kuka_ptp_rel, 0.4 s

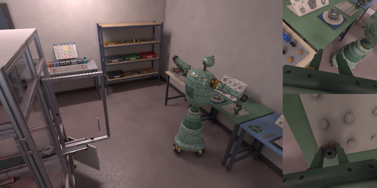R joints 71 72 -104 109 -130 69 -64, 347 -385 879, 0 0 -100, 100 -2 0, 33. L joints 47 128 -93 115 -28 65 -144, 184 463 1078, 38 -66 -65, -86 -51 0, 40. Torso joints 419. Base. Camera -1528 -1557 2198, 35 80 -49, 92 -40 0

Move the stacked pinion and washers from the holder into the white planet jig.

R: PTP_REL {A1 1.29, A2 1.11, A3 0.49, A4 1.62, A5 0.07, A6 2.00, A7 -0.81}
R: GRIP(22.6)
